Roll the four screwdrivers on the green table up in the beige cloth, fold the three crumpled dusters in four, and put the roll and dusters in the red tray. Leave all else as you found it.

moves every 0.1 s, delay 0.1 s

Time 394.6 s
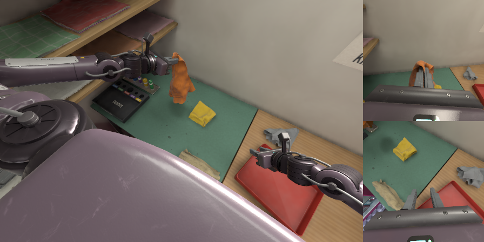C559 R581652305489582556598500519035e623564204 L494601386567538564569500428002e389547300 E535559

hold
R499500500502499501510 L506498494500502500500
R499500501505498502500 L512498489500505500500
R499501502509496503500 L518497484501507500500
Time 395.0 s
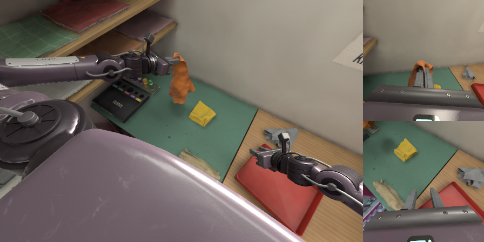C559 R581652305488580558598501520035e623565204 L496601385568538563568500426002e390547301 E535559

R498501503511495503500 L521497481501509500500
R498500504512495503500 L523497480500510500500
R498500504512496504500 L524497480500510500500
R498501504512496504500 L523498481500509500500
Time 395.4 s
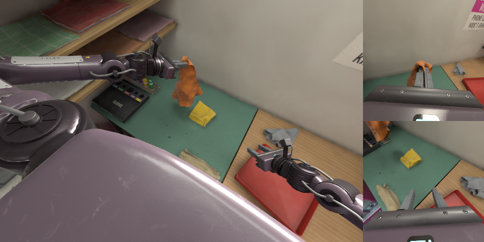C559 R580653307480569569596502527045e623567200 L505600378576538553557500418002e391548303 E535559

R497501504512495504500 L522497481500509500500
R498501504512495503500 L522497481500509500500
R497500504512495503500 L523497480500510499500
R497500504512495504500 L523497480500509499500
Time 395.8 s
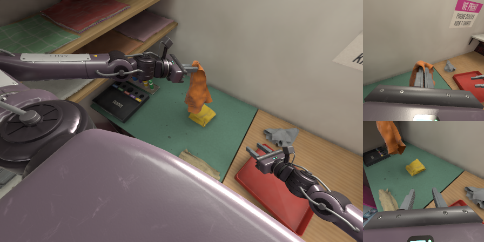C559 R579654310471555578594502534045e621570198 L516599370583538542545500411002e393548308 E535559

R497501504512496504500 L522497481500509500500
R497501505512496504500 L522497481500510500500
R497501504511495503500 L521497482500509500500
R498500503508497502500 L516499486500506500500
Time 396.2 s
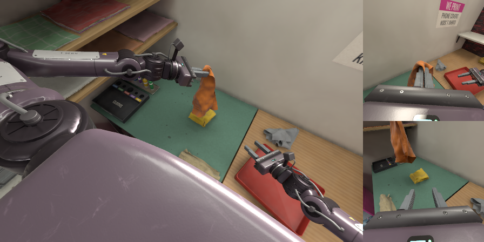C559 R578654312463540584592501540045e620575199 L525598363587537531533500406002e397549313 E535559

R499500501505498502500 L510499490500504500500
hold
R499499499 L500498497
hold
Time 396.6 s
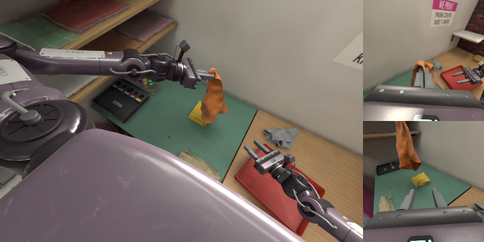C559 R577655313459531585590500544045e618578200 L530598359589537525527500404002e399550316 E535559

hold
hold
hold
hold
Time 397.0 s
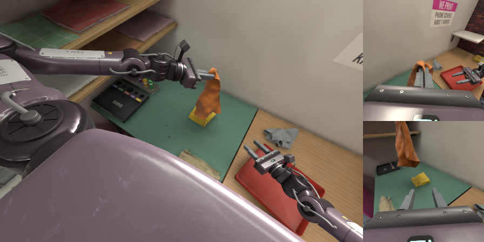C559 R577654313459532585590500544045e618578200 L530598359589537525527500404002e399550316 E535559

hold
hold
hold
hold
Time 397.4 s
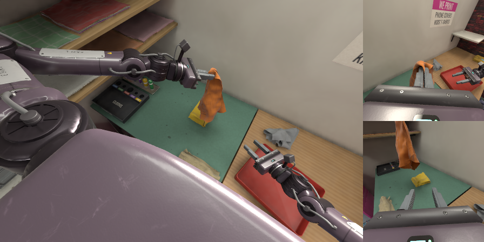C559 R577654313459532585590500544045e618578200 L530598359589537525527500404002e399550316 E535559

hold
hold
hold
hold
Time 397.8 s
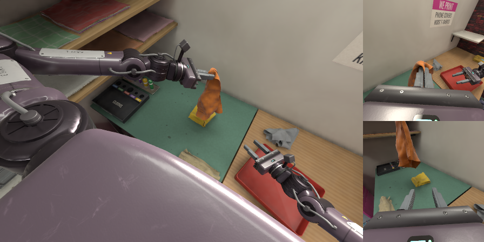C559 R577654313459532585590500543045e618578200 L530598359589537525527500404002e399550316 E535559

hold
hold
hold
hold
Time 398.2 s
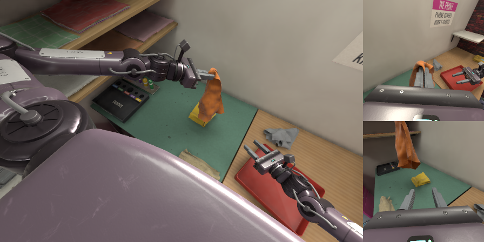C559 R577654313459532585590500543045e618578200 L530598359589537525527500404002e399550316 E535559

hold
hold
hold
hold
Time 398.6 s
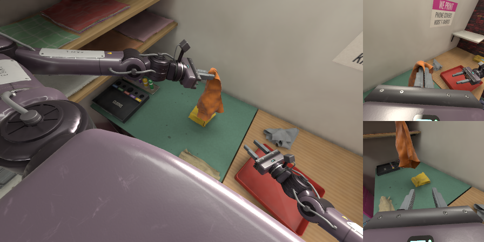C559 R577655313459532585590500543045e618578200 L530598359589537525527500404002e399550316 E535559

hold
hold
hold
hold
